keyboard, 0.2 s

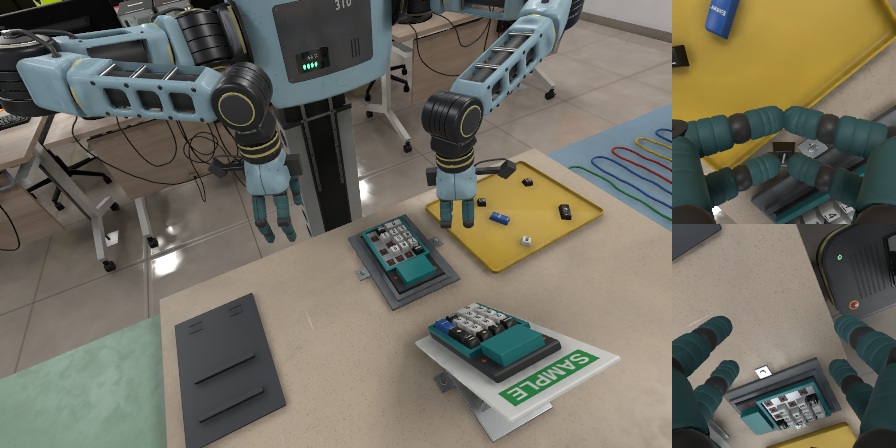R -146 408 425, 0 100 0, 4 0 100, 70, tips 19 -43 131, 19 43 131, -19 43 131, -19 -43 131. L 175 496 465, 17 99 -3, -27 1 -96, 0, tips 19 6 109, 19 -7 109, -19 -10 110, -19 10 110. Base. Camera 543, -9 72 69, 99 13 0

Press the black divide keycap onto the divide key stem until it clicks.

L> a26 s23 e14
